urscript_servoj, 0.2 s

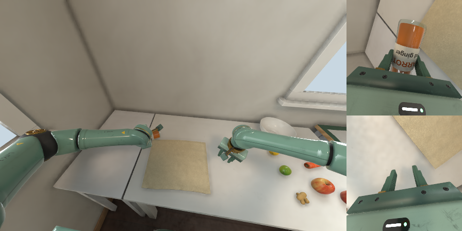R joints 78 43 -102 98 89 -74 -67, 473 -212 96, 12 5 -99, 52 85 10, 43. L joints 65 41 -90 106 52 -94 41, 520 217 128, 57 19 -80, -71 -38 -60, 53. Torso joints 371. Base. Head 8 42. Camera 138 11 660, 74 10 -67, 14 -99 0
servoj([1.3585, 0.7546, -1.7764, 1.7025, 1.5524, -1.2915, -1.1682]) # right
rq_move(156) # right
servoj([1.1367, 0.7227, -1.5659, 1.8586, 0.9141, -1.6335, 0.7101]) # left
rq_move(132) # left
set_torso([0.371])
set_base([0.000, 0.000, 0.0000])
set_head([0.1379, 0.7330])

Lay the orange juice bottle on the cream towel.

servoj([1.3578, 0.7259, -1.7626, 1.6227, 1.5984, -1.2911, -1.3294]) # right
servoj([1.1158, 0.6524, -1.5152, 1.8350, 1.0168, -1.7009, 0.8489]) # left
rq_move(155) # left
set_base([0.000, 0.000, -0.0002])
set_head([0.1400, 0.7322])
